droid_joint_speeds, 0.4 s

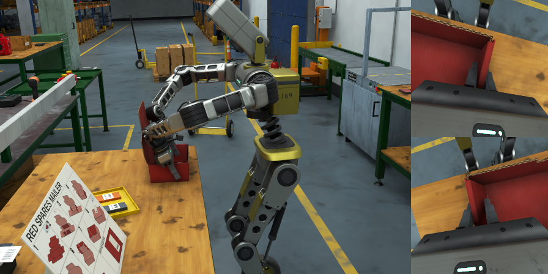R joints 87 23 -113 84 -67 79 -124, 384 -98 848, -43 2 -90, 3 100 1, 23. L joints 82 27 -109 83 106 -81 52, 389 126 828, -41 0 -91, 2 100 -1, 11. Torso joints 423. Base. Camera 391 1756 1514, -7 -95 -31, -100 9 -3

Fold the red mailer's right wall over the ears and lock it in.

[0.01, 0.03, 0.00, 0.05, 0.01, 0.01, 0.02, 0.93, 0.00, 0.00, 0.00, 0.00, 0.00, 0.00, 0.00, 0.90, 0.000, 0.000, 0.000, 0.000]
